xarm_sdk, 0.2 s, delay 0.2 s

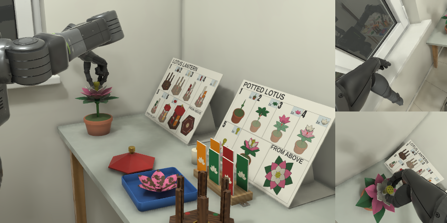R 637 -269 215, 0 -1 -100, 68 -73 0, 24, tips 14 28 124, 25 67 125, 6 68 125, -10 40 60, -22 40 54. L 410 238 356, 0 0 -100, -100 0 0, 96, tips 15 12 123, 21 -106 124, 4 -106 125, -13 -107 122, -28 -104 102. Camera -967 -557 591, 95 0 -30, 0 -100 0
right.set_servo_cartesian([637.0, -268.5, 215.2, 179.8, 0.4, 43.2])
right.set_gripper_position(216)
right.move_thumb(14.3, 28.2, 123.8)
right.move_index(24.8, 66.9, 125.1)
right.move_middle(6.4, 68.3, 124.7)
right.move_ring(-9.6, 40.3, 60.3)
right.move_little(-21.6, 39.9, 54.4)
left.set_servo_cartesian([410.4, 237.8, 356.1, 179.9, -0.1, -90.0])
left.set_gripper_position(850)
left.move_thumb(15.1, 12.0, 123.1)
left.move_index(21.1, -105.6, 124.2)
left.move_middle(4.0, -106.2, 125.3)
left.move_ring(-12.5, -106.9, 121.5)
left.move_little(-28.1, -104.4, 102.2)

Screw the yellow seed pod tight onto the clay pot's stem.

right.set_servo_cartesian([637.0, -270.5, 215.1, 180.2, 0.0, 89.4])
right.set_gripper_position(208)
right.move_thumb(14.3, 29.6, 124.3)
right.move_index(24.2, 66.7, 125.2)
right.move_middle(6.5, 66.4, 125.2)
right.move_ring(-9.6, 40.0, 63.3)
right.move_little(-21.3, 39.6, 57.1)
left.set_servo_cartesian([410.8, 236.7, 356.0, 179.9, -0.1, -90.0])
